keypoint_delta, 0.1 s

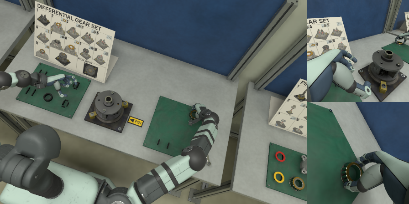R 378 1156 502, -1 100 0, -4 0 100, 48, tips 13 8 105, 20 69 105, 5 68 105, -8 34 49. L -238 994 520, 66 67 -35, -47 0 -88, 39, tips 12 -4 97, 13 -75 98, 6 -36 62, -8 -34 55. Base. Camera 2039, 12 89 43, 99 -13 0

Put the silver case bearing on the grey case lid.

R500496500500500515501500486t503538490i498480497m500480494r500501499 L500500500498500496502500504t501500501i500500500m500500500r500500500 B500500500
